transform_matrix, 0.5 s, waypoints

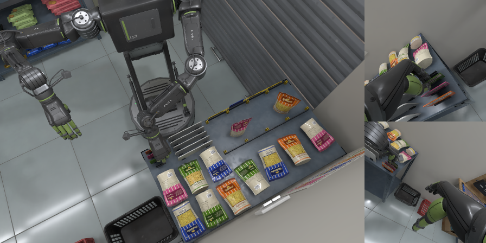R 402 -380 244, -1 1 -100, 98 19 -1, 96, tips 15 -12 123, 21 106 124, 4 106 125, -13 107 122, -28 104 102. L 587 -95 36, 3 1 -100, -99 -15 -3, 0, tips 15 -37 125, 24 -53 126, 6 -52 126, -10 -40 66, -22 -39 59. Base. Camera 919 -42 1170, -38 8 -92, 30 95 -4
right matrix: -0.193 0.981 -0.009 0.402 0.981 0.193 0.007 -0.380 0.008 -0.008 -1.000 0.244; gripper: 0.096; thumb: 0.015 -0.012 0.123; index: 0.021 0.106 0.124; middle: 0.004 0.106 0.125; ring: -0.013 0.107 0.122; little: -0.028 0.104 0.102
left matrix: 0.152 -0.988 0.032 0.587 -0.988 -0.151 0.014 -0.095 -0.009 -0.034 -0.999 0.036; gripper: 0.000; thumb: 0.015 -0.037 0.125; index: 0.024 -0.053 0.126; middle: 0.006 -0.052 0.126; ring: -0.010 -0.040 0.066; little: -0.022 -0.039 0.059
base: 0.000 0.000 0.000

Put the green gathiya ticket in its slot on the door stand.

right matrix: -0.193 0.981 -0.009 0.402 0.981 0.193 0.006 -0.380 0.007 -0.008 -1.000 0.244
left matrix: 0.151 -0.988 0.032 0.586 -0.988 -0.151 0.014 -0.093 -0.009 -0.034 -0.999 0.076; thumb: 0.015 -0.043 0.122; index: 0.023 -0.049 0.124; middle: 0.006 -0.049 0.124; ring: -0.010 -0.040 0.062; little: -0.021 -0.039 0.057
